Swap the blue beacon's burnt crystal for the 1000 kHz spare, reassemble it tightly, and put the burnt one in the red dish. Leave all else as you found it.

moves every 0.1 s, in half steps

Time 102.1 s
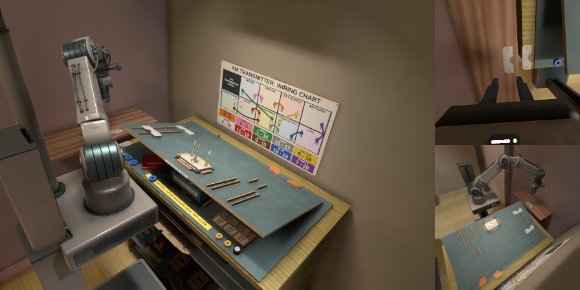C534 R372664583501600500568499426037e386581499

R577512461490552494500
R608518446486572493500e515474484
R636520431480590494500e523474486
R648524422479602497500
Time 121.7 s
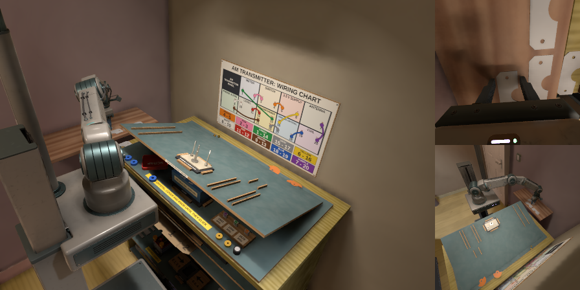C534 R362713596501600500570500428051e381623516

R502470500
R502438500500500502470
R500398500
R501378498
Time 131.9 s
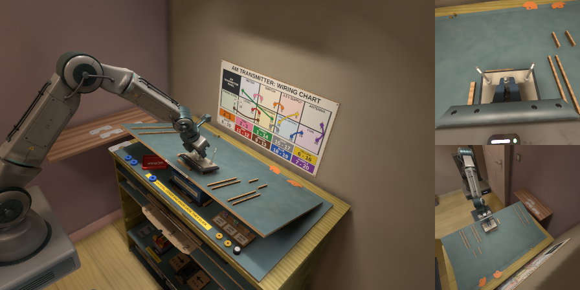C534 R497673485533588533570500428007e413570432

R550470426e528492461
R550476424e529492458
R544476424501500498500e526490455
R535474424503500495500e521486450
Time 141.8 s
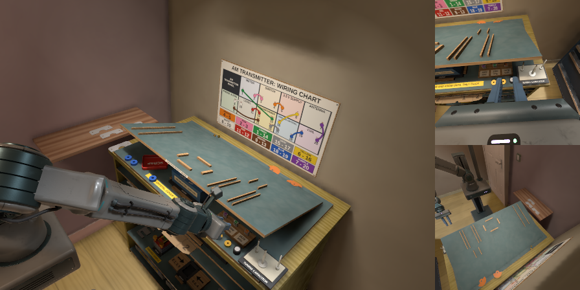C534 R514671399553568551569499428021e422577335

Re499510488
R500500500
Re500508490
R489500515501502504509
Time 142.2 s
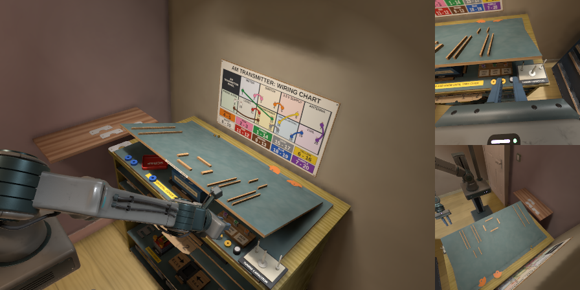C534 R514671399553568550569499428021e422579333

R464496549501506512500
R439494588503512522500
R423494611508520533500
R417496618517530545500
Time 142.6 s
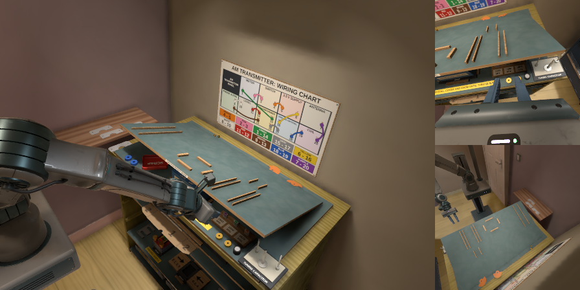C534 R503671414547574548562511423030e422569347

R412496624529540555500
R411494630542548558500
R412494632558554556500
R419494626568558546500e558576431
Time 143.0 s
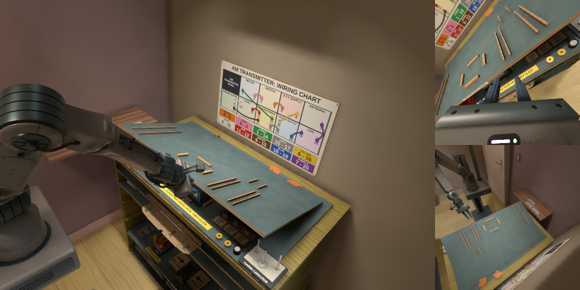C534 R485670441535574557524552418030e423565359

R432492613571562532500e585622408
R443486606573562520500e601650433
R454484591570562508500e613672473
R462484575560554500500e607668518
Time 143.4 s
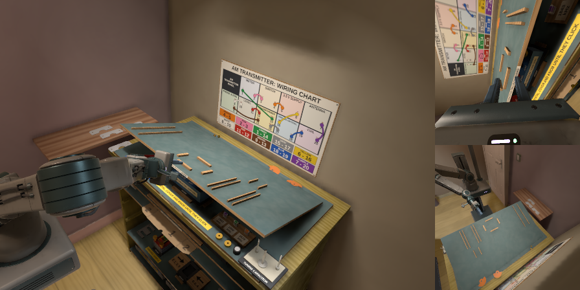C534 R473668462553549569482586452030e442593347

R473488550544540496500e580632545
R485502530528526496500e553592543
R497532515
R506546509504504499500
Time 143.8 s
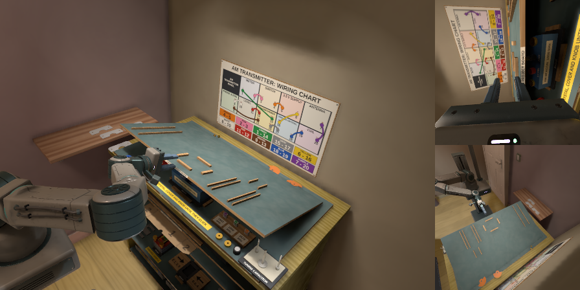C534 R469668470567533566476594477030e455614355

R505532503
hold
hold
hold
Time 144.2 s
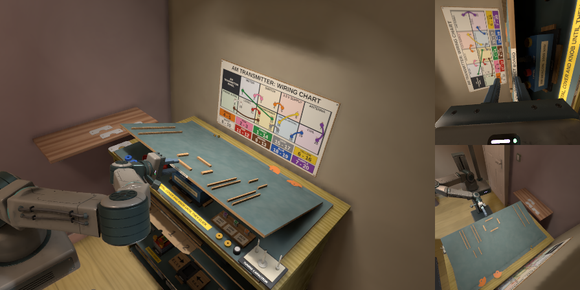C534 R470673470568533566476595477030e456618356

R502500501
R503502503
R505502505
R508502506
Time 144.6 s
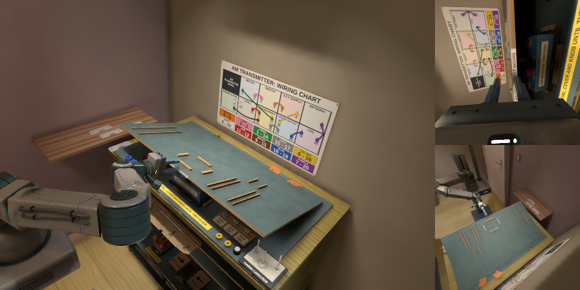C534 R470673471568533566476595477030e456618356

R508502506
R506504507
R506504507
R500500500
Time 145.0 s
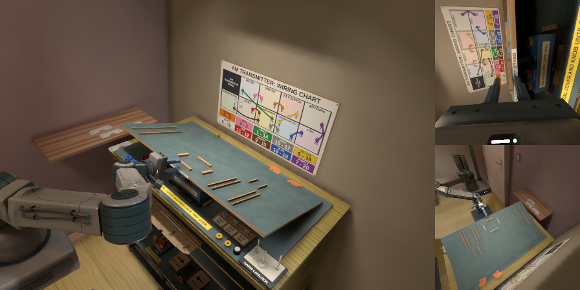C534 R471673472568533566476595477030e457618357

hold
hold
hold
hold
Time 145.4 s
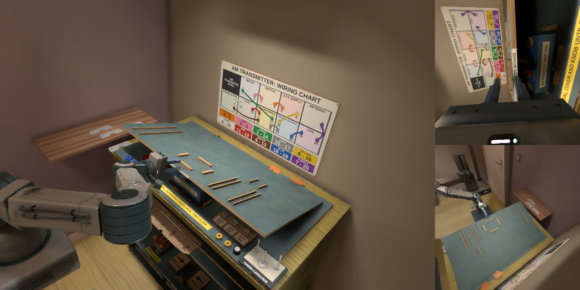C534 R471673472568533566476594477030e457618357

hold
R495502497
R492504494
R492514492
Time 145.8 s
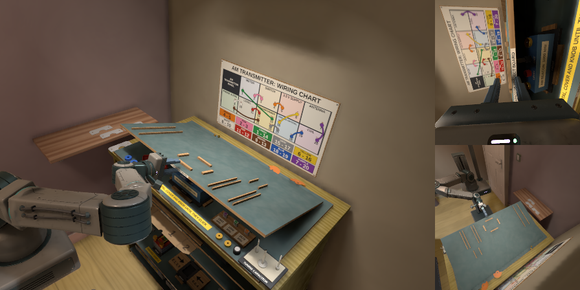C534 R470674471568533566476595477030e457618356

R497524495
R508528506
R518522516
R522514522
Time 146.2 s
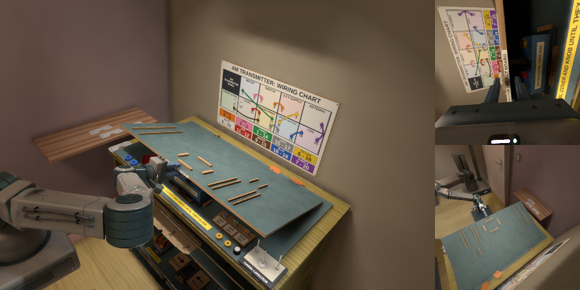C534 R472678472568533566476595477030e458622358

R521510520
R513504513
R505502505
hold
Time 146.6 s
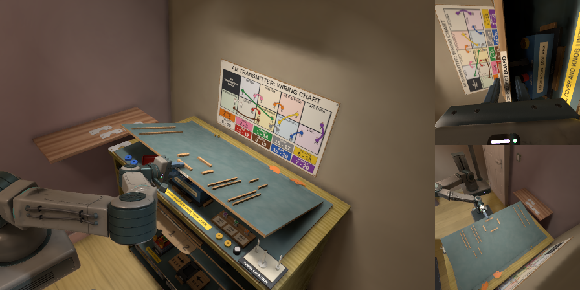C534 R474680475568533566476594477030e459623360

R500500500500500500470
hold
hold
hold
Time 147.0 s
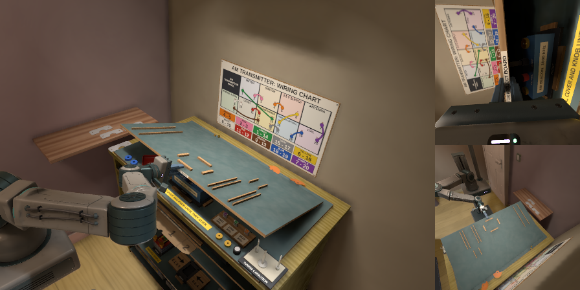C534 R475680475568532566477595478011e459624360

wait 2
R500494502499502502500
R503484503495502503500
R511462510492502508500
R518440516487502513500e483410514
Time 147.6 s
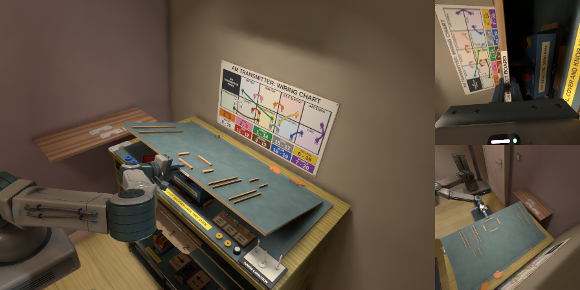C534 R475677475567535565475594476011e458619361

R526422525483502516500
R530408530482502519500
R535402535482500519500
R536402539482500519500e439372547
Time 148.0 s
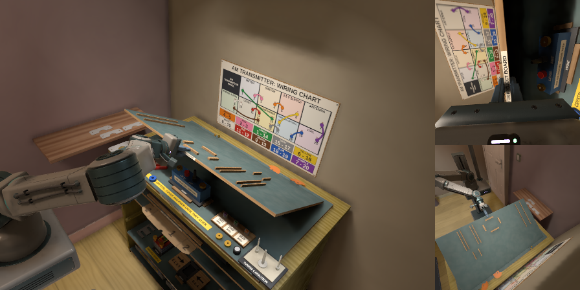C534 R481661481562549561465587465011e451595366

R538408540480502519500
R539410542482502519500
R544412545482502519500e455434564
R544414547482502519500
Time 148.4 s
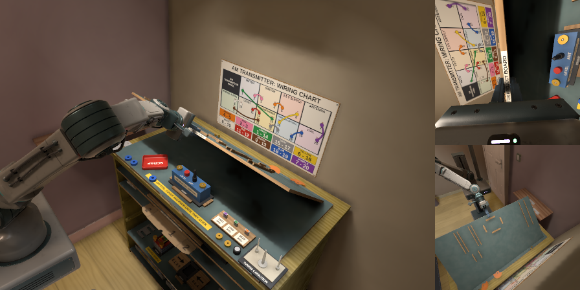C534 R490644489555565553454576455011e440576377

R546418549484502518500
R546424549484502518500
R542434546487502515500
R534446539491502512500
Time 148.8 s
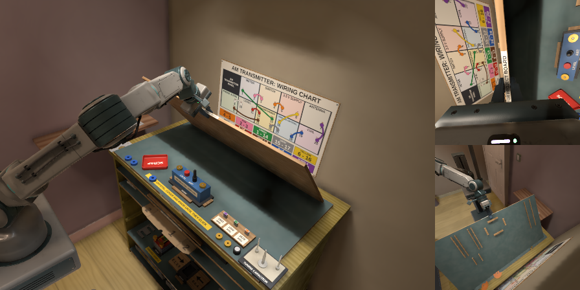C534 R500631499546577544445563446011e443580390

R523462527494502508500
R512472518497502505500
hold
hold
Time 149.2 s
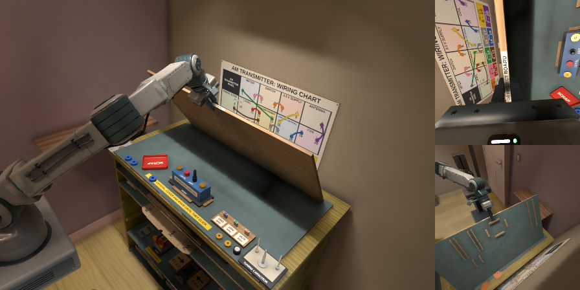C534 R505626503542581541442558443011e445584399

hold
hold
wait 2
R491492498 B501500500
R491492496 B503500500
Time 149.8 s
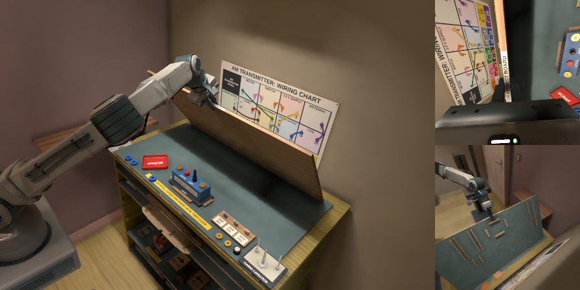C534 R504626503542581541442559443011e445584398

R488490495 B504500500
R488490493 B505500500
R486492491 B506500500
R483492490 B507500500
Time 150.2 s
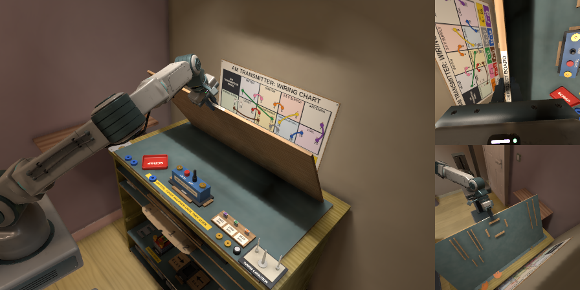C534 R504626503542581541442559443011e446583398

R483492490500500500500 B507500500
R483492488 B508500500
R480492486 B509500500
R478490485 B511500500
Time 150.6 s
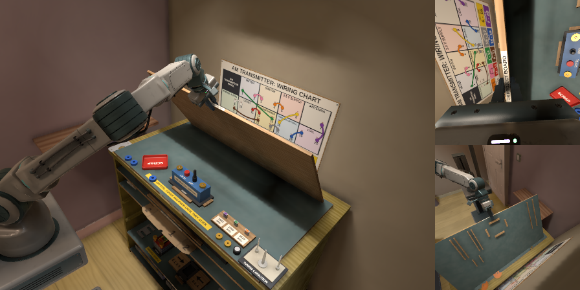C534 R504626503542581541442559443011e447581397

R475492483 B511500500
R475492481 B512500500
R475492479 B513500500
R475490479 B514500500
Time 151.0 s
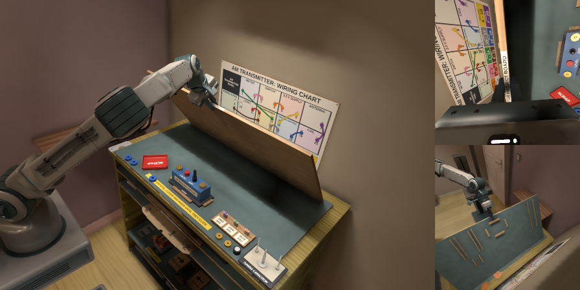C534 R504626503542581541442559444011e449578396

R472492478 B514500500
R472492478 B515500500
R472492476 B515500500
R472490476 B516500500
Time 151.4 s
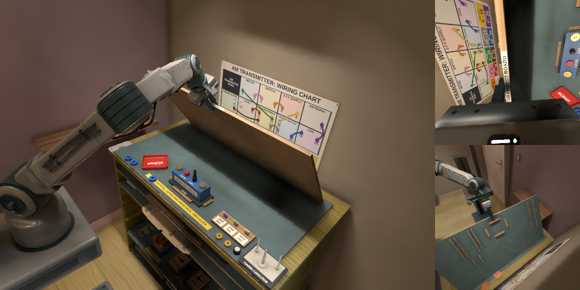C534 R504626503543581541442559444011e451575395

R469492474e490490474 B516500500
R469490474e490490474 B517500500
R469492472e486486475 B518500500
R469492472e482482476 B518500500
